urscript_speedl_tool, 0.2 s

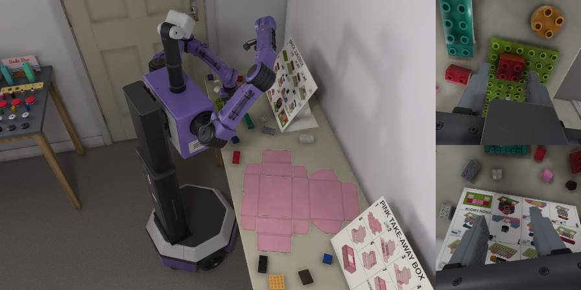R 152 1166 1530, 0 100 0, -50 0 86, 54. L -8 1437 1554, 0 100 0, -98 0 -20, 47. Base. Camera 1479, -4 74 67, 100 5 0

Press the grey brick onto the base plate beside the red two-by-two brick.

speedl(in_tool([0.020, -0.058, 0.125, 0.00, 0.00, 0.42]), a=5) # right
rq_move(126) # right
speedl(in_tool([-0.160, -0.077, -0.079, 0.01, 0.00, -0.69]), a=5) # left
rq_move(126) # left
set_base([0.000, 0.000, 0.00])
